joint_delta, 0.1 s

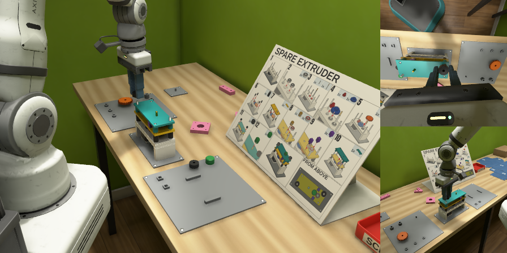R joints 15 14 126 0 39 -149, 450 -104 148, 1 -1 -100, 72 70 0, 25. Torso joints 489. Base. Camera -485 -404 568, 87 14 -48, 16 -99 0

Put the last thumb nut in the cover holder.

R533482519506502547494
